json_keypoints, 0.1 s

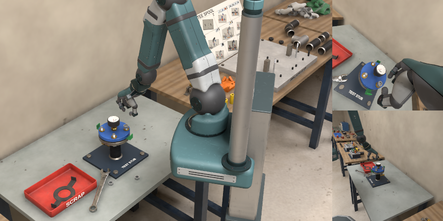R 399 -210 247, -6 3 -100, 83 -55 -7, 17, tips 17 24 106, 17 70 108, 6 43 74. Base. Camera -112 1333 1333, 19 -81 -55, -97 -23 0
{"arm": {"points": [405.9, -214.4, 366.7, 383.5, -199.9, 248.2, 414.5, -220.6, 245.7], "thumb": [16.9, 24.2, 106.5], "index": [17.0, 69.7, 107.7], "middle": [6.3, 43.4, 74.2]}, "base": [0.0, 0.0, 0.000]}

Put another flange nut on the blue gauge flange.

{"arm": {"points": [396.2, -153.6, 360.4, 349.2, -151.8, 248.4, 384.1, -162.5, 239.9], "thumb": [17.1, 23.9, 106.3], "middle": [6.3, 43.4, 74.0]}}
